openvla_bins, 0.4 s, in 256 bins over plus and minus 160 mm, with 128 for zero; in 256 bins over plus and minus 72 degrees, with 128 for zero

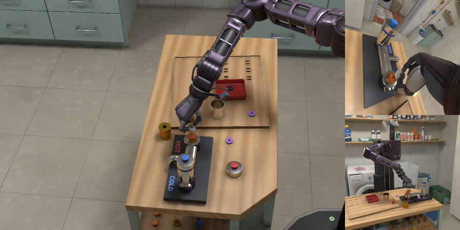R 57 42 1642, 9 68 72, -79 49 -37, 11, tips 14 22 91, 15 54 92, 5 36 57, -8 35 50, -18 34 46. Base. Camera 1319, -6 -70 -72

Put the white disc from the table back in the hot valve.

128 132 133 129 129 127 22 128 128 128 128 128 128 128 128 128 128 128 128 128 128 128 128 128 128
